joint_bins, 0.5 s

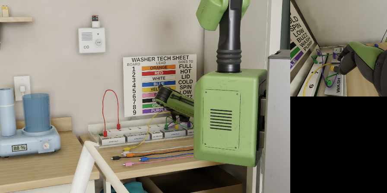R joints 19 56 88 -111 141, 427 -654 90, 38 -54 -75, -84 -55 -3, 14, tips 16 27 124, 15 68 124, 6 43 74, -10 41 66. Torso joints 638. Base. Camera -188 1037 542, 42 -89 -19, -91 -42 -1

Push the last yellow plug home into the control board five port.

82 160 189 137 136 33 128 128 128 128 126 129 128 128 128 128 128 128 128 128 128 128
